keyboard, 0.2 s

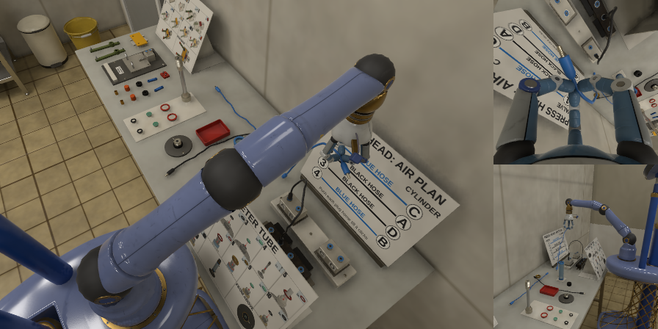R 231 622 475, 0 100 0, -80 0 60, 5, tips 0 -10 132, 10 6 133, -10 3 132. Base. Camera 982, 0 81 59, 100 0 0

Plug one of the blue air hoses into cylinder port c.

> x5
